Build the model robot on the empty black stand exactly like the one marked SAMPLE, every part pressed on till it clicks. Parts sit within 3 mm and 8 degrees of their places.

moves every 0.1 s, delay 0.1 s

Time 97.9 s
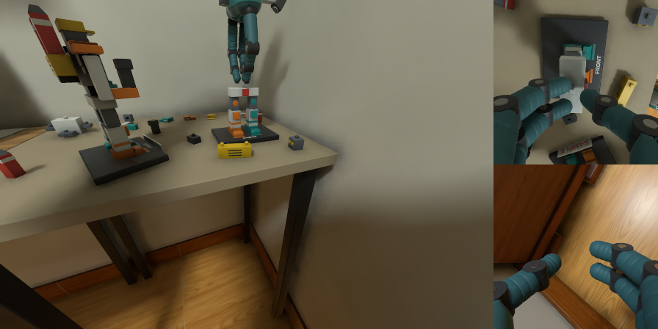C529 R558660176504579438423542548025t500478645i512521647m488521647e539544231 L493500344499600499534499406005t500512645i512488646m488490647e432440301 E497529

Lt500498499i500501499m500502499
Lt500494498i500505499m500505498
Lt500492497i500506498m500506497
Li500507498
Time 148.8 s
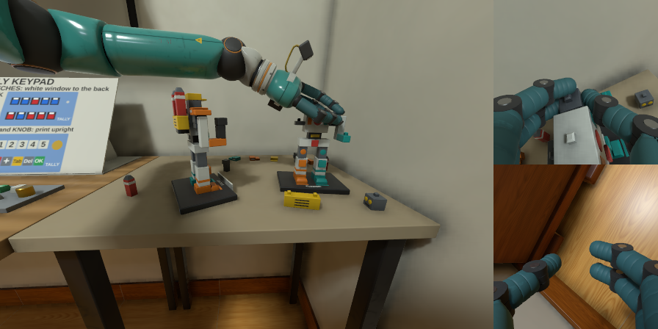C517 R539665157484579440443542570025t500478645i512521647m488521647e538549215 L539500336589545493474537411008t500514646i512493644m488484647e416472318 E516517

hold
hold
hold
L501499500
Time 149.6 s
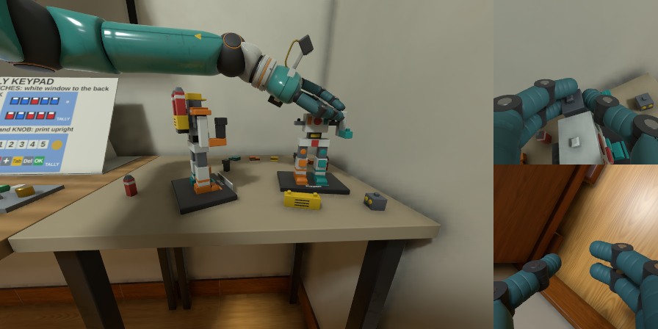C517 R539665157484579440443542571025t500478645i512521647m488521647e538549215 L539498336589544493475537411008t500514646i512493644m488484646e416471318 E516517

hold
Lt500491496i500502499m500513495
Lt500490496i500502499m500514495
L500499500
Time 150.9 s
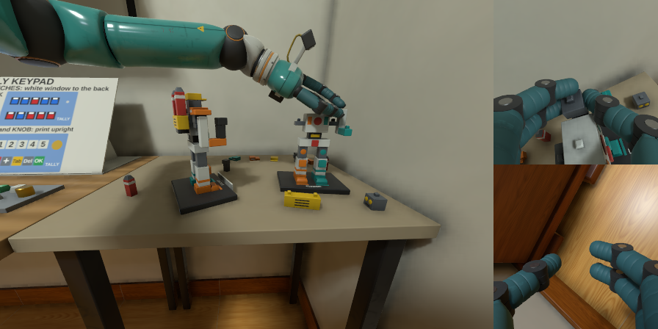C517 R539665157484579440443542571025t500478645i512521647m488521647e538549215 L540497336586549490471533410007t500514646i512494644m488484646e418470319 E516517

L499506501
L500505500
L500504500
hold
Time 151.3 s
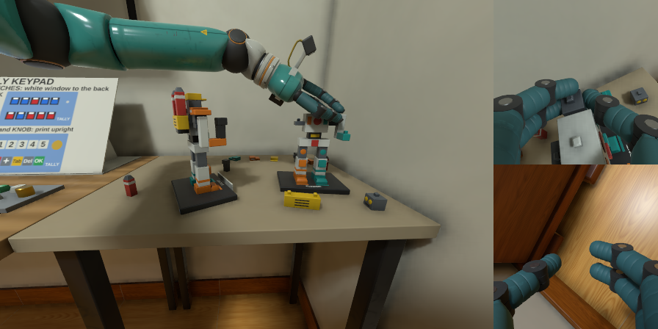C517 R539665157484579440443542571025t500478645i512521647m488521647e538549215 L540500336586550490470533411007t500514646i512494644m488484646e418471319 E516517

hold
Lt500492497m500511496
Lt500497499i500501500m500504499
Lt500501500i500499500m500499500
Lt500502500i500498500m500498500
Lt500503500i500496500m500497500
Lt500504500i500495500m500496500
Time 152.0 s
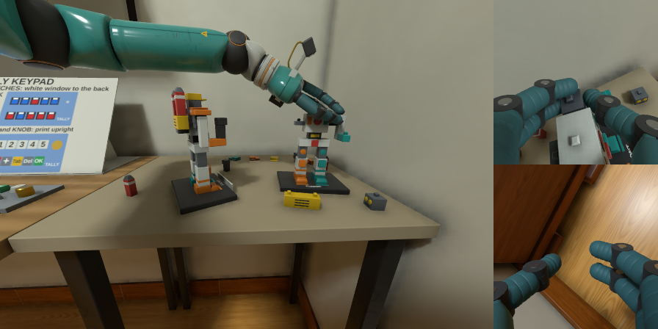C517 R539665157484579440443542571025t500478645i512521647m488521647e538549215 L539500336586550490470533411011t500516646i512493644m488482647e418471319 E516517

Lt500508500i500487502m500493500
Lt500506500i500484503m500495500
Lm500499500
Li500495501
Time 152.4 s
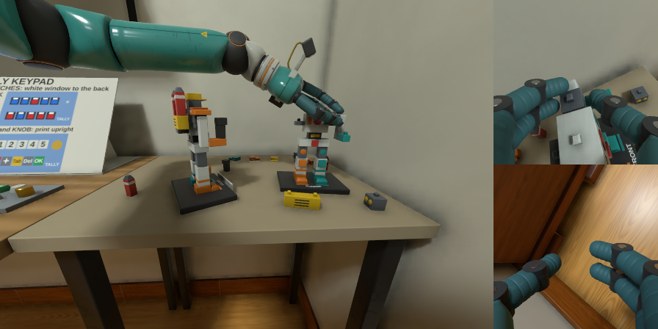C517 R539665157484579440443542570025t500478645i512521647m488521647e538549215 L539500336586550490470533411027t500523646i512480646m488476647e418471319 E516517

L500498500
L501491500
L501484500
L500482500
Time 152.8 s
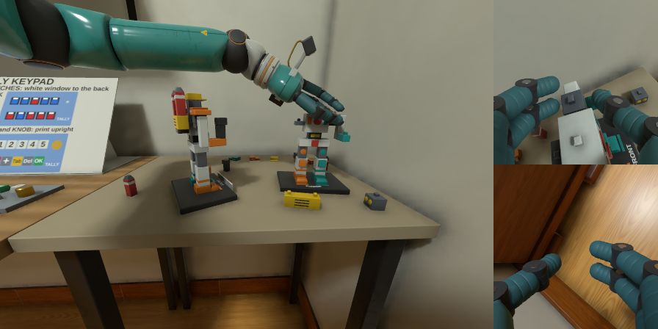C517 R539665157484579440443542571025t500478645i512521647m488521647e538549215 L540497336586550490470533411028t500523646i512477646m488478647e418469319 E516517

L500483499
L500490497
L499497496
L498500495e496495499
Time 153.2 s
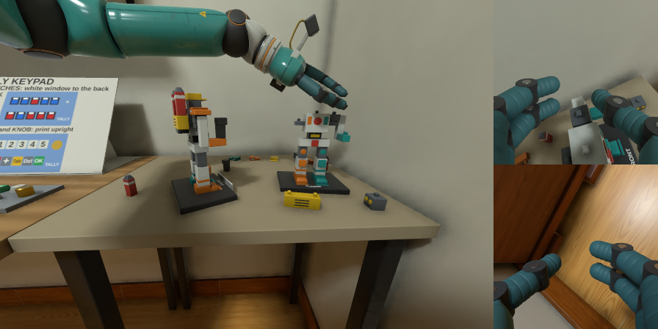C517 R539665157484579440443542571025t500478645i512521647m488521647e538549215 L540492336586550490470533411028t500523646i512478646m488478647e418467319 E516517

L498501495
hold
L500501499
Lt500495500i500504500m500505500
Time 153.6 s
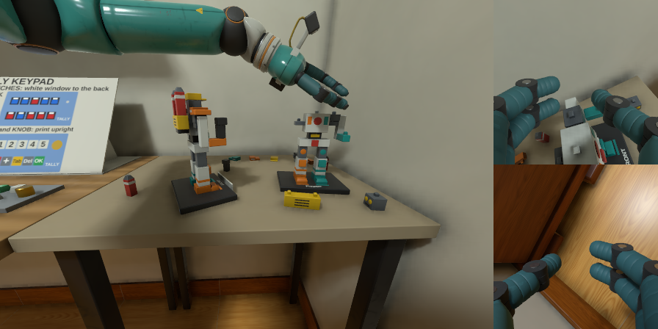C517 R539665157484579440443542571025t500478645i512521647m488521647e538549215 L539492334586550490470533411028t500523646i512478646m488478647e417465319 E516517

Lt500494500
Li500504500m500505500
Lt500494500i500504500m500506500
Lt500494500i500504500m500505500
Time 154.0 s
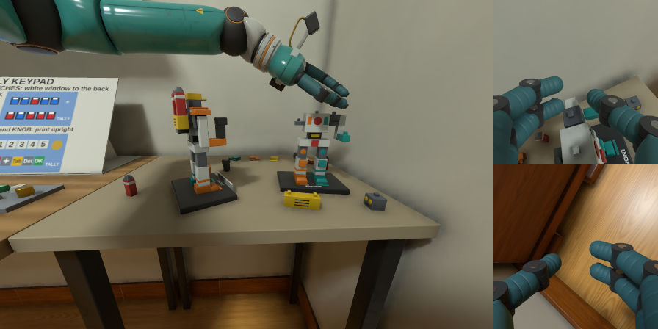C517 R539665157484579440443542571025t500478645i512521647m488521647e538549215 L539492334586550490470533411019t500518646i512481646m488482647e417465319 E516517

Lt500494500i500504501m500506500
Li500504501m500506500
Li500505500m500504500
Lt500498499i500502499m500501499
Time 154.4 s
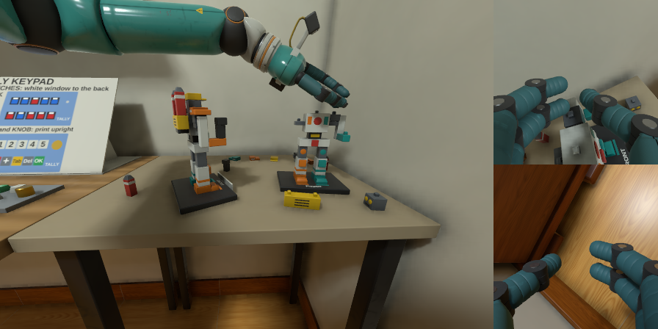C517 R539665157484579440443542571025t500478645i512521647m488521647e538549215 L539492334586550490470533411007t500512646i512486647m488489647e417465319 E516517

Lt500499500i500504500m500501500
Li500503500
hold
hold
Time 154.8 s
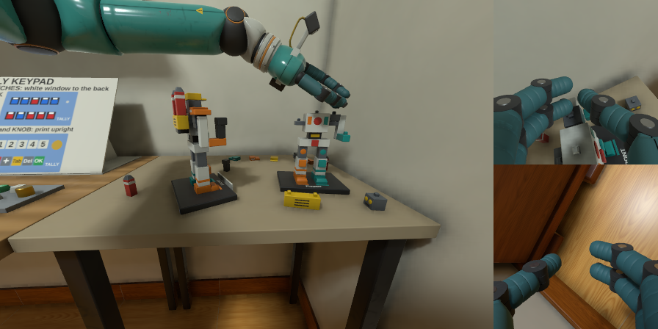C517 R539665157484579440443542571025t500478645i512521647m488521647e538549215 L539492334586550490470533411003t500510646i512490647m488490647e417465319 E516517

hold
L500501500
L500503500
L500506500500500501500
L500508500500500502500
L500508500500500502500
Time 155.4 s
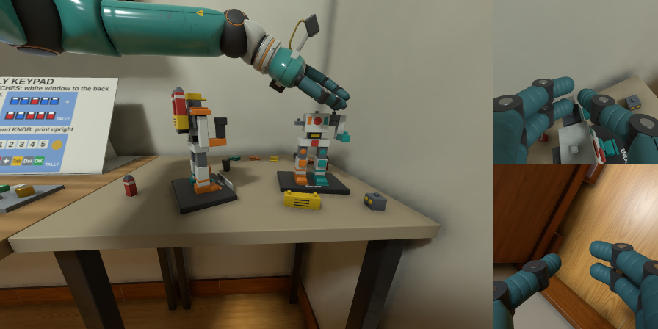C517 R539665157484579440443542571025t500478645i512521647m488521647e538549215 L539494334586551490470533411003t500510646i512490647m488490647e417466319 E516517

L500510500500500502500
L499510500500500502500m500501499
Lm500502499
L499503501499500500500m500503499
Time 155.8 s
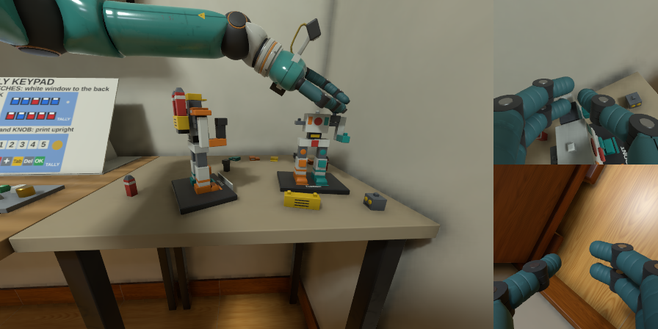C517 R539665157484579440443542571025t500478645i512521647m488521647e538549215 L539495334585552490469534411004t500510646i512490647m488488647e418466319 E516517

L499496501498500498500m500504499
L499494500
L500494500m500503500
Lm500501500
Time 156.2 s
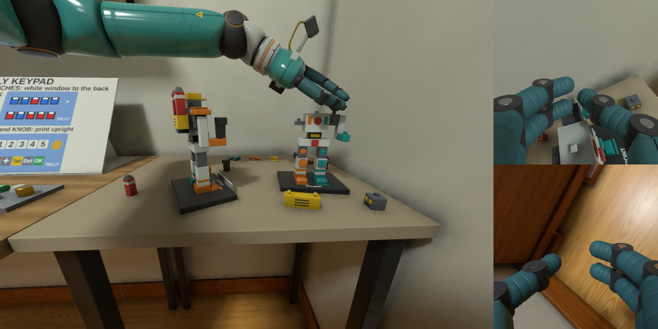C517 R539665157484579440443542570025t500478645i512521647m488521647e538549215 L539493334586550490470533411002t500510646i512490647m488491646e417466319 E516517

Lm500499501
Lm500499500
hold
Lt500504500i500496500m500496500
Lt500512500i500488500m500488500
Lt500512500i500488500m500487500
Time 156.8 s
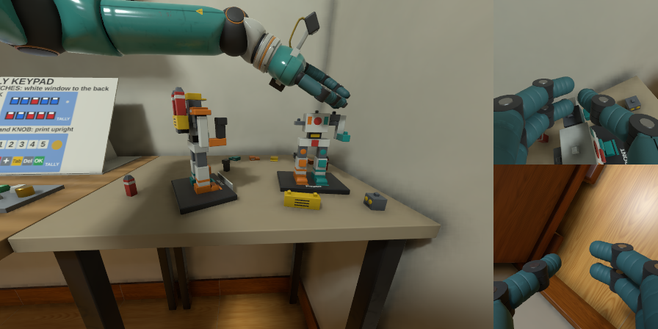C517 R539665157484579440443542571025t500478645i512521647m488521647e538549215 L539492334586550490470533411006t500512646i512489647m488489646e417466319 E516517

Lm500490500
hold
L500499500
hold
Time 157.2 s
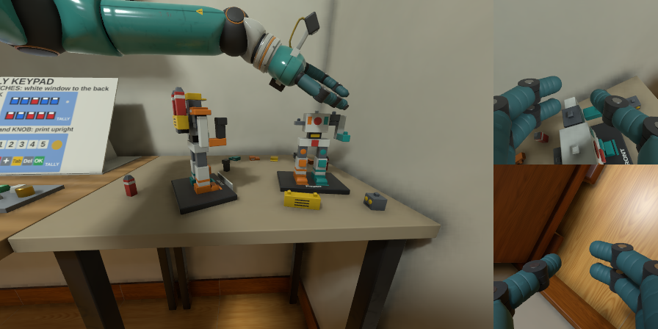C517 R539665157484579440443542571025t500478645i512521647m488521647e538549215 L539492334586550490470533411027t500523646i512478647m488478646e417466319 E516517

L500499502499499498500
L500498505497498496500
L500498507496498495500
L501499506497499495500
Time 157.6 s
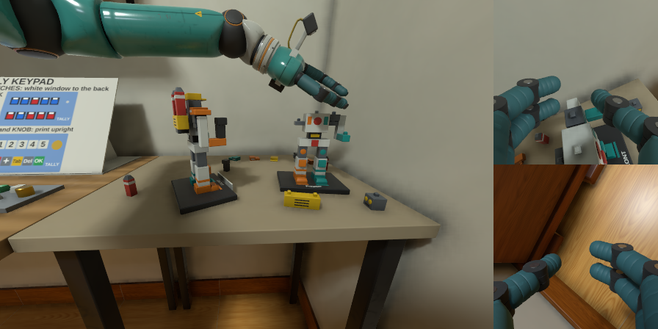C517 R539665157484579440443542571025t500478645i512521647m488521647e538549215 L539491335588546490473531409028t500523646i512478647m488478646e416468319 E516517

L501507504498499497500
L500514501
L500517500
L500517500
